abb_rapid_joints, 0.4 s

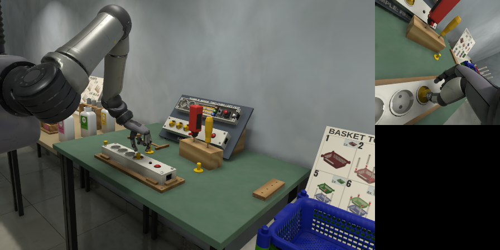R joints 131 -2 25 109 -78 -58 149, 466 -109 84, 1 -4 -100, 40 -91 4, 16, tips 12 20 104, 13 59 105, 6 37 60, -8 34 55. Torso joints 763. Base. Camera -307 -666 433, 87 42 -26, 45 -89 5
MoveAbsJ [131.0,-2.0,25.0,108.9,-77.8,-58.3,148.6], vmax, fine, tool0;
g_MoveTo 15.7;
Set_thumb [12.2,20.0,104.0];
Set_index [12.6,59.1,105.1];
Set_middle [5.5,37.4,59.7];
Set_ring [-8.3,34.0,54.7];
Set_torso [762.6];
Set_base [0.0,0.0,0.0];

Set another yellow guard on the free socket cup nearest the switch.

MoveAbsJ [127.8,9.2,17.0,96.3,-75.7,-58.9,136.4], vmax, fine, tool0;
g_MoveTo 18.0;
Set_thumb [12.3,18.0,104.1];
Set_index [12.0,60.5,105.1];
Set_middle [5.5,37.4,60.8];
Set_ring [-8.3,34.1,54.4];
